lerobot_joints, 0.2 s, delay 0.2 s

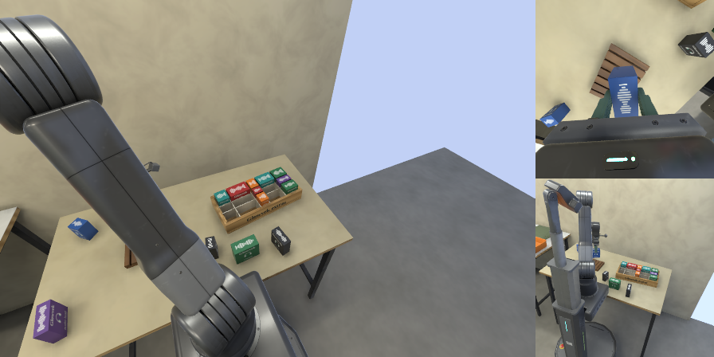R joints -27 34 98 1 48 84, 478 139 183, 0 1 -100, -84 -54 0, 43. Torso joints 524. Base. Camera -95 -35 769, 64 -32 -70, -44 -90 0
{"j1.pos": -26.6, "j2.pos": 34.5, "j3.pos": 97.7, "j4.pos": 0.6, "j5.pos": 47.8, "j6.pos": 83.7, "grip.pos": 39, "t1.pos": 523.6, "forward.pos": 0.0, "left.pos": 0.0, "turn_left.pos": 0.0}

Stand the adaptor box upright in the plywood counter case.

{"j1.pos": -12.1, "j2.pos": 31.8, "j3.pos": 102.5, "j4.pos": 0.3, "j5.pos": 45.7, "j6.pos": 76.9, "grip.pos": 37, "t1.pos": 523.6, "forward.pos": -0.1, "left.pos": 0.0, "turn_left.pos": 0.0}
